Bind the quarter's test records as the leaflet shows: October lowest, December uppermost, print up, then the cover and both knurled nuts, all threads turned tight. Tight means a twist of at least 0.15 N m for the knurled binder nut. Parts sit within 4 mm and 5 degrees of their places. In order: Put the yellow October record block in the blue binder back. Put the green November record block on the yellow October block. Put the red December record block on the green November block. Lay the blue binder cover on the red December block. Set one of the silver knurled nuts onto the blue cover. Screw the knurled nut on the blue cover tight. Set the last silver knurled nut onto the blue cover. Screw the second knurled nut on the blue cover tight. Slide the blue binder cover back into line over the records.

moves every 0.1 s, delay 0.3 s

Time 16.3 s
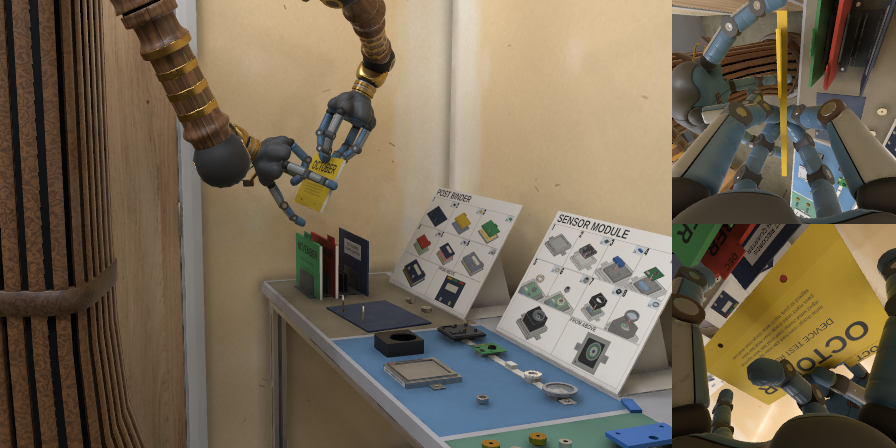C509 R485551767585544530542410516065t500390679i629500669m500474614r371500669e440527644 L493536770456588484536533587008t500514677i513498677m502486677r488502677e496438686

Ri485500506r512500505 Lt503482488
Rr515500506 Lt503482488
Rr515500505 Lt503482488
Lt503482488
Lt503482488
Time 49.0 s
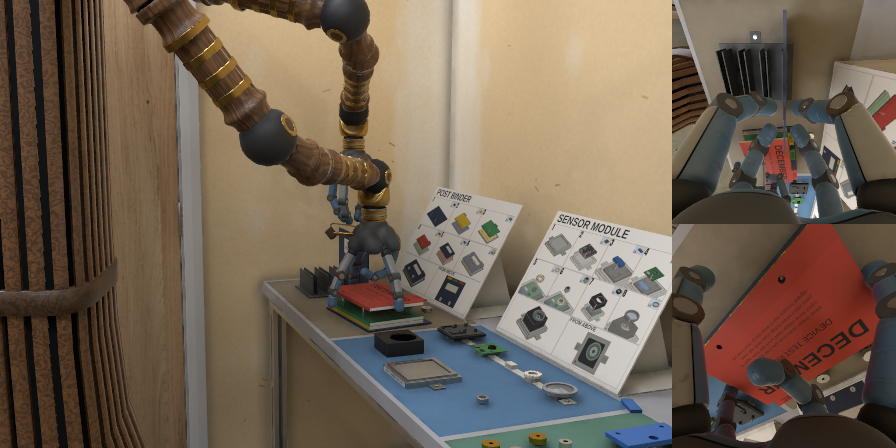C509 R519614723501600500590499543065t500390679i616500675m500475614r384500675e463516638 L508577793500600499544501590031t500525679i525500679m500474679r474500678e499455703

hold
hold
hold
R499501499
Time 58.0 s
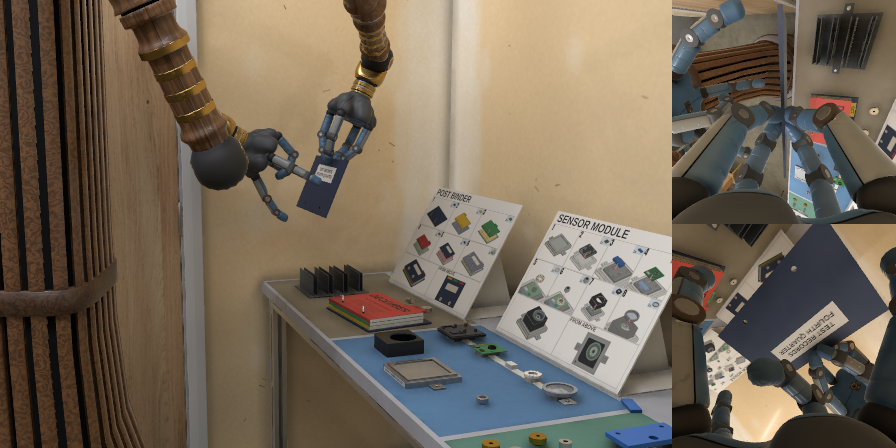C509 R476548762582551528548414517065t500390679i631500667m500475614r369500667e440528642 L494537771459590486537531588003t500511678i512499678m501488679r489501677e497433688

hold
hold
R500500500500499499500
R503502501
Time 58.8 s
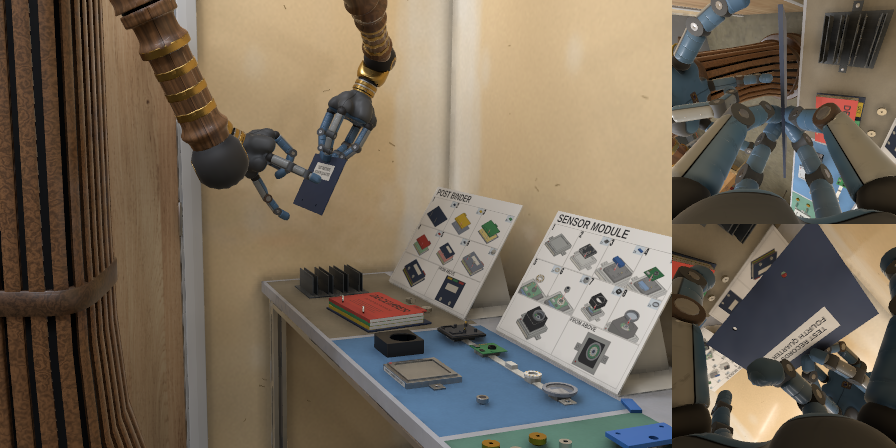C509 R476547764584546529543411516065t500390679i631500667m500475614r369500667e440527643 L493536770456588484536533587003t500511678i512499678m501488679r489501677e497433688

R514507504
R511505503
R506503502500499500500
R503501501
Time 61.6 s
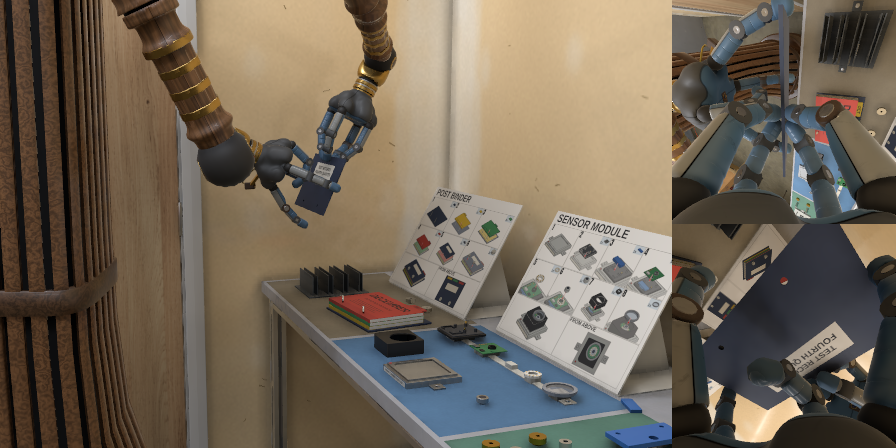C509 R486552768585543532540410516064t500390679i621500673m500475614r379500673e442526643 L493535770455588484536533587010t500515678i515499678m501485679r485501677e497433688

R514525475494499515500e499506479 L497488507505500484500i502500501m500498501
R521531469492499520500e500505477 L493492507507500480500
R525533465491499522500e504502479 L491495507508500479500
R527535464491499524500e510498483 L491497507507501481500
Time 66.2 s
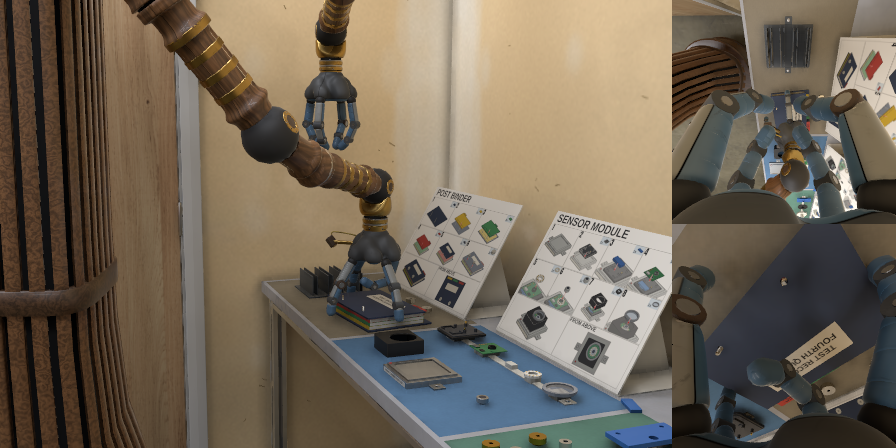C509 R519619723499600501591501542064t500390679i622500672m500475614r378500672e464515640 L493527777500600500545500589039t500530679i530500679m500471679r471500678e493420680

Ri498500501r502500501
hold
hold
Rr501500501
hold
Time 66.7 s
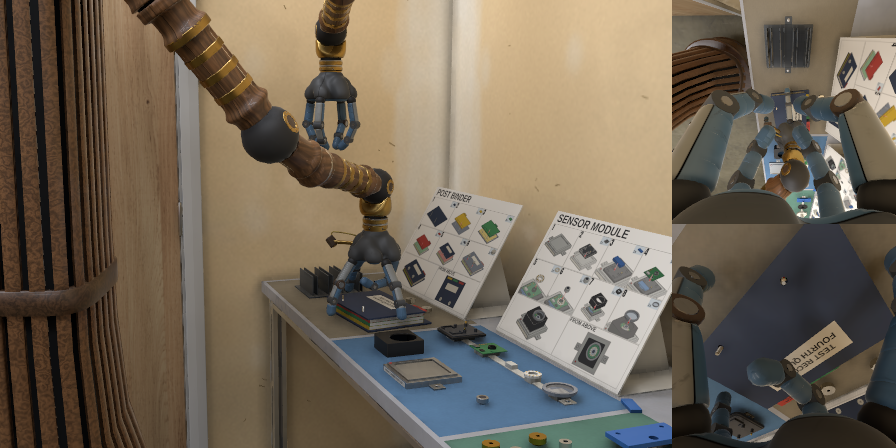C509 R519619723499600501591501542065t500390679i632500666m500475614r368500666e464515640 L493527777500600500545500589039t500530679i530500679m500471679r471500678e493420680

hold
R499497499
R499493499
R498487499
R498481499
R499474499e506498492
R499469498e507498490
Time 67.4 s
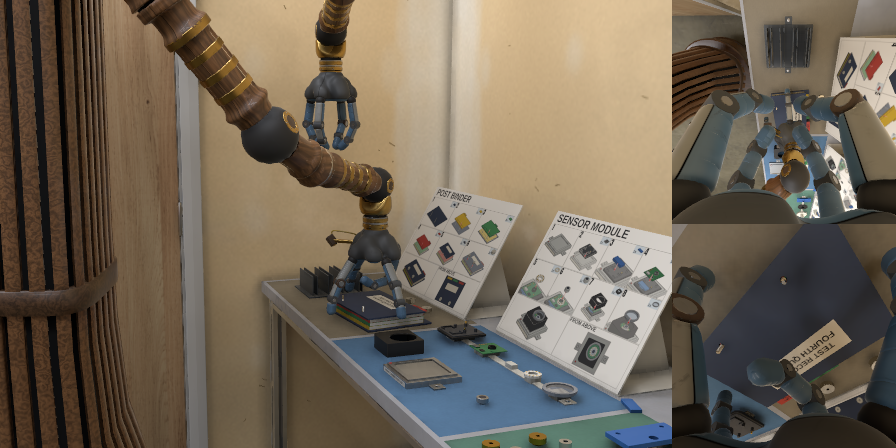C509 R519618723499600501591500542065t500390679i631500666m500475614r369500667e464515639 L493527777500600500545500589039t500530679i530500679m500471679r471500678e493420680

R499469499500500500500e506498492
R499473499
R499480499
R499488499
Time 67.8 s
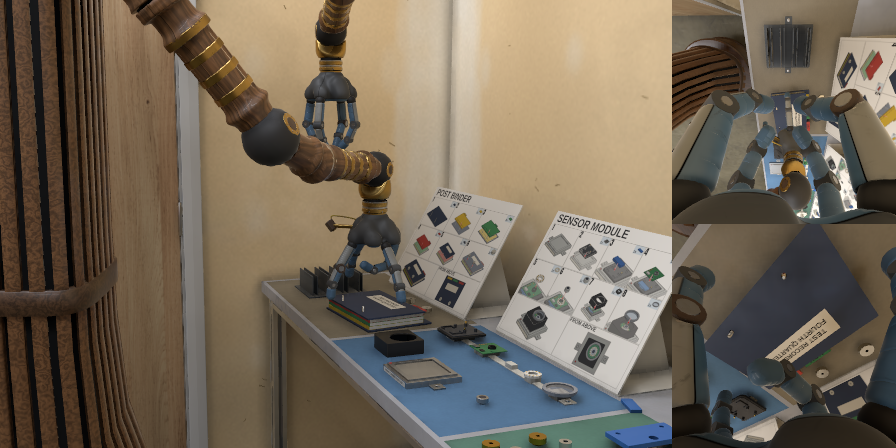C509 R518609723499600501591500542065t500390679i631500666m500475614r369500667e465516635 L493527777500600500545500589039t500530679i530500679m500471679r471500678e493420680

R499494500
hold
hold
hold
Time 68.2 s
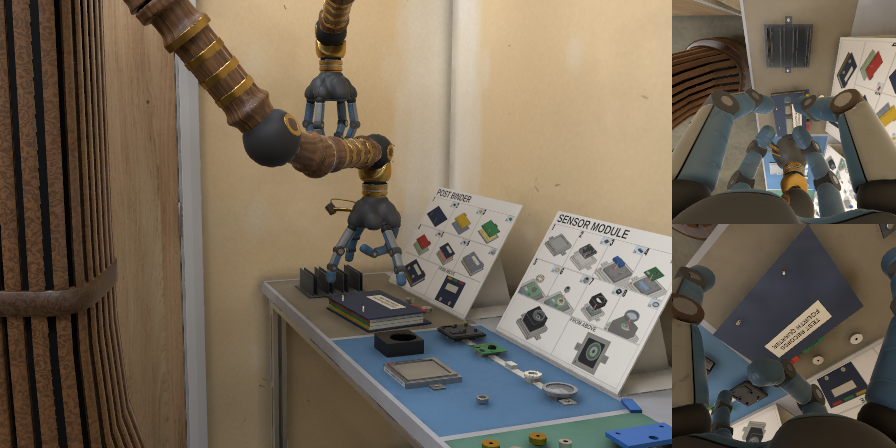C509 R518599723500600501591500542065t500390679i631500666m500475614r369500667e465516633 L493527777500600500545500589039t500530679i530500679m500471679r471500678e493420680

R500498493t500506500i471500512m500542558r527500511 L502504498500505500500
R503497485t500511500i466500512m500555565r533500512 L505509496500512500500
R507495475t500510500i469500509r530500509 L511517493500521500500e499515497
R511492464t500507500i481500503r519500503 L517525490500530500500e498521495
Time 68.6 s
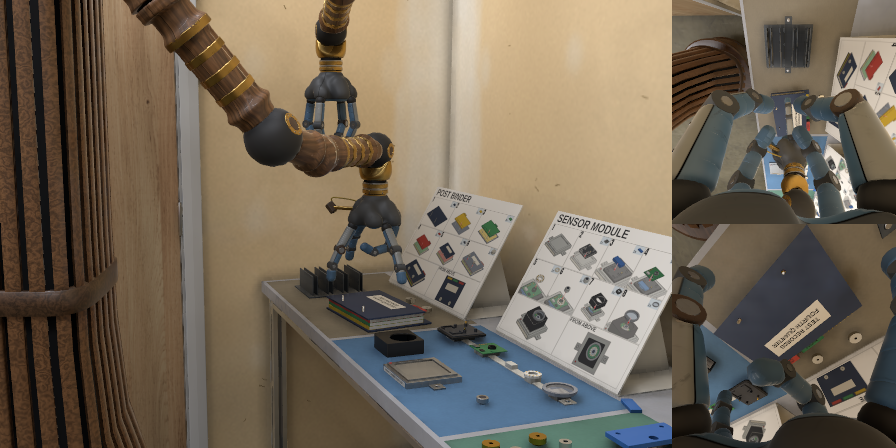C509 R519598723499600501591500542064t500390679i631500666m500475614r369500667e466515633 L493527777500600500545500589039t500530679i530500679m500471679r471500678e493420680

R514491455t500504500i485500501r514500501 L521531488500538500500
R516490449t500504499i486500500r512500500 L523535487500543499500
R517489446t500508499i487500500r512500500 L523536487500544499500
R517489446t500512500i487500501r511500500e497502471 L523537487500545499500e492536494
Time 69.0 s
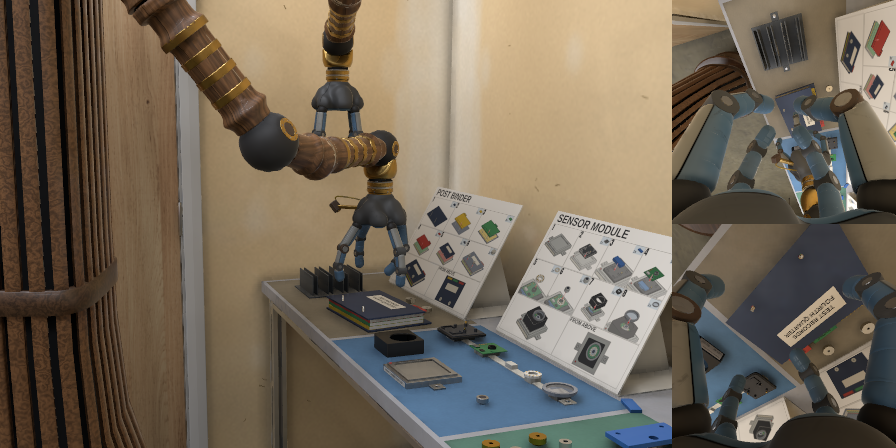C509 R521597715500600501591500542103t500401679i598500678m500524676r401500679e464518625 L497533775499600499565501576039t500530679i530500679m500471679r471500678e493426678

R516490447t500516500i487500501r512500500e498500472 L524537488500545498500e492536496
R516490449t500517500i488500500r512500500 L524537489500545498500e491537498
R515490454t500515500i489500500r512500500 L524537488500545499500e490538500
R513491461t500512500i488500500r512500500 L525537488500544499500e490538502
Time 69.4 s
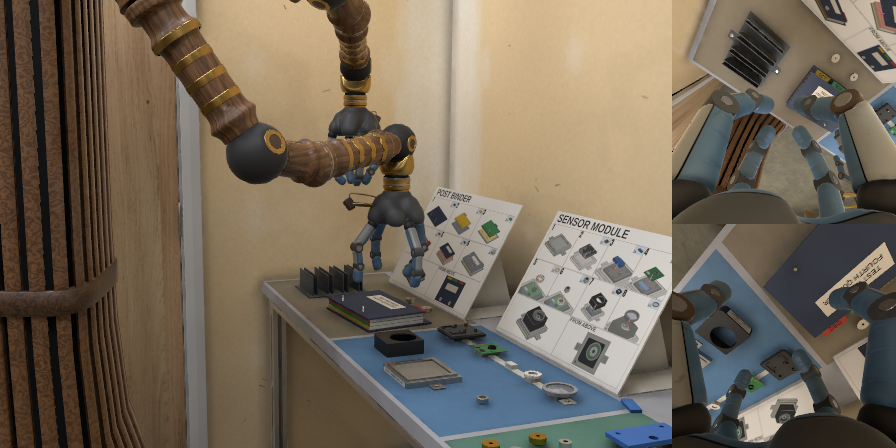C509 R530592690500600502591499542098t500411679i579500679m500529678r418500679e460521611 L509551769498600500599502513039t500530679i530500679m500471679r471500678e490442675

R508494472t500512500i488500500r512500500 L524537489500544499500e490537504
R505496483t500512500i488500500r512500500 L524537489500545499500
R502498493t500512500i487500500r512500500 L525536489499545498500
Rt500513500i487500500r512500500 L524536489499544498500
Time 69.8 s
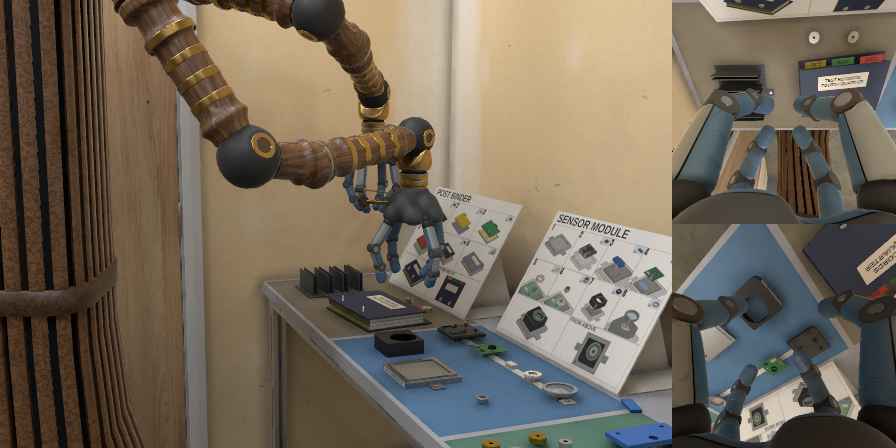C509 R537588670499600502591500542079t500431679i565500679m500529678r432500679e457522601 L520568764498600500585501448039t500530679i530500679m500471679r471500678e485458675

Rt500513500i487500500r512500500 L524537489500544498500e491534514
Rt500513500i487500500r512500500 L524536489500544498500e492531517
Rt500513500i487500500r512500500 L522533490499541499500e494528520
Rt500513500i488500500r513500500 L519528492500535499500e495524519
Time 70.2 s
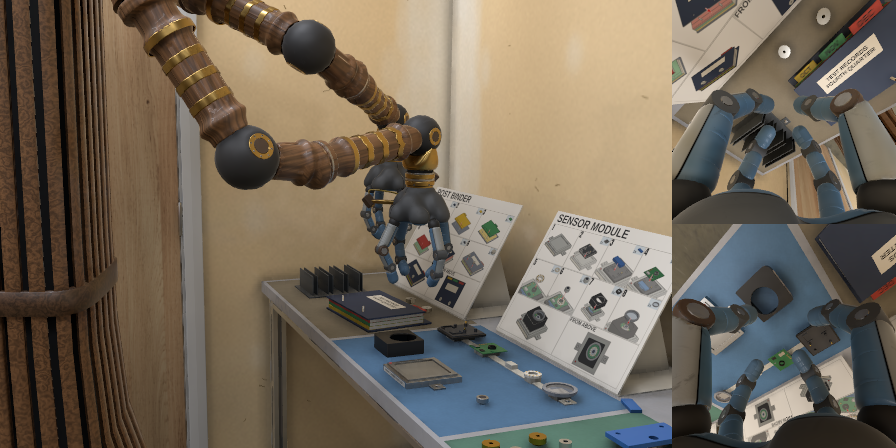C509 R538587666499600502591500542063t500446679i550500679m500529678r447500679e457522599 L531584759499600500533501406039t500530679i530500679m500471679r471500678e480474678

Rt500512500i493500500r513500500 L514520494500525498500
Rt500506499i495500499r506500499 L508511496499515498500
Rt500501499 L503504499500507499500
Rt500501500r503500500 L501500500500502499500
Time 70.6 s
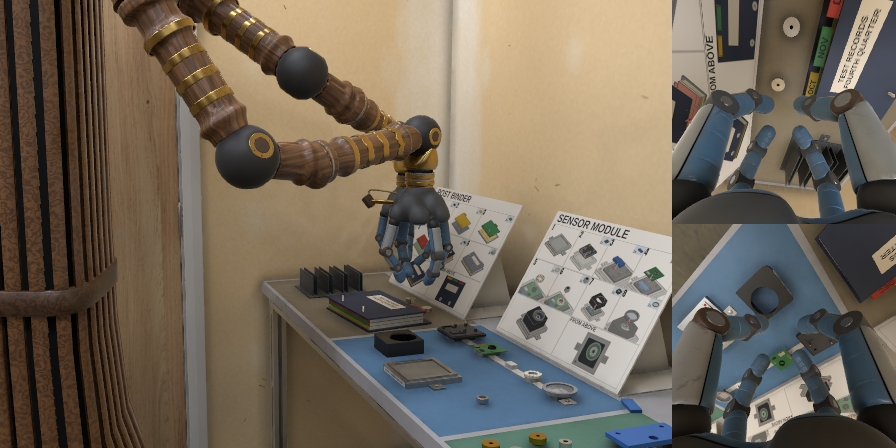C509 R538587666499600501591500542046t500463679i535500680m500529678r461500679e457522600 L541599755498600501473500404039t500530679i530500679m500471679r471500678e477486685

hold
hold
Rr501500500
hold
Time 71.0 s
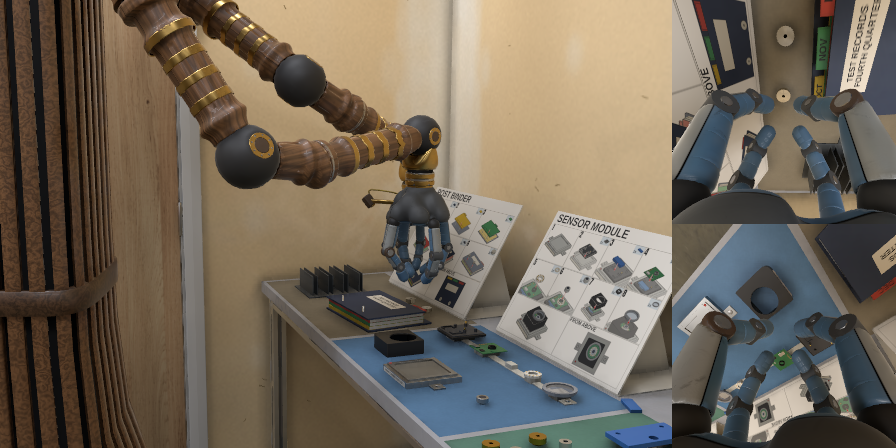C509 R538587666499600501591500542041t500469679i530500679m500529678r468500678e457522600 L544603754499600501459500409039t500530679i530500679m500471679r471500678e476489686

hold
R498499501 L499499502
hold
hold
hold
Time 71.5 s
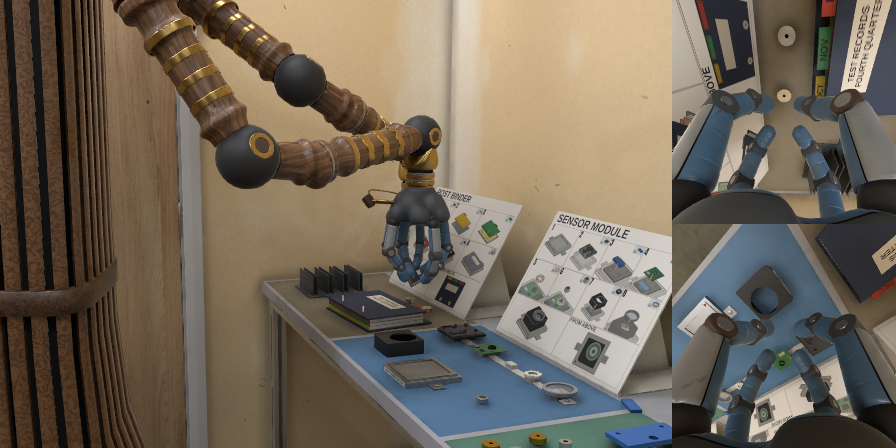C509 R538587666499600501591500542039t500470679i530500679m500529678r470500679e457522600 L544602754500600500459500409039t500530679i530500679m500471679r471500678e476489686

L498507500
L498517500
L498527501
L498531501499500499500
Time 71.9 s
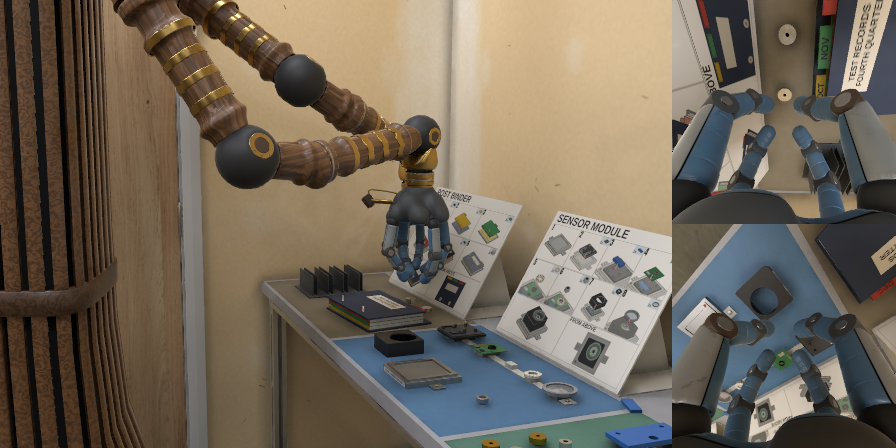C509 R538587666499600501591500542039t500470679i530500679m500529678r470500679e457522600 L544603754500600500459500409039t500530679i530500679m500471679r471500678e476489687

L498525501e501509517
L498515501e502504511
L499506500
L498501500
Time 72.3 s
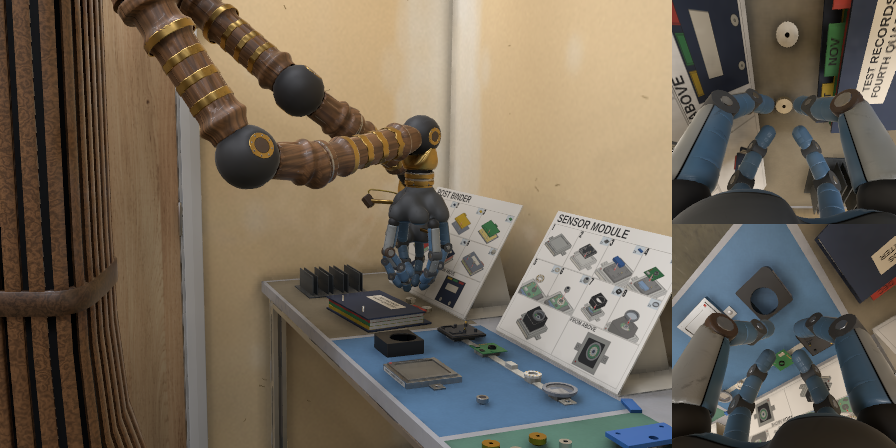C509 R538587666499600501591500542039t500470679i530500679m500529678r470500679e457522600 L543615755499600500460500409039t500530679i530500679m500471679r471500678e475494692

hold
hold
L499502500
L500506501
